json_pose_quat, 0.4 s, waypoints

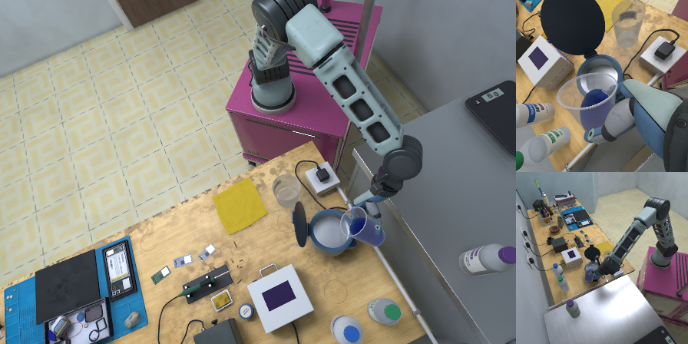R 764 391 148, 76 35 -54, -16 -71 -69, 55, tips 13 6 105, 17 74 105, 4 73 106, -10 69 102, -23 71 92. Camera 994 288 959, -33 -26 -91, -35 93 -14
{"arm": {"position": [0.764, 0.391, 0.148], "rotation": [0.306, -0.848, 0.227, -0.368], "gripper": 0.055, "thumb": [0.013, 0.006, 0.105], "index": [0.017, 0.074, 0.105], "middle": [0.004, 0.073, 0.106], "ring": [-0.010, 0.069, 0.102], "little": [-0.023, 0.071, 0.092]}}

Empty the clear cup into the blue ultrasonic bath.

{"arm": {"position": [0.764, 0.389, 0.150], "rotation": [0.375, -0.822, 0.253, -0.346], "gripper": 0.041, "thumb": [0.014, 0.024, 0.103], "index": [0.018, 0.064, 0.105], "middle": [0.004, 0.067, 0.105], "little": [-0.023, 0.070, 0.092]}}
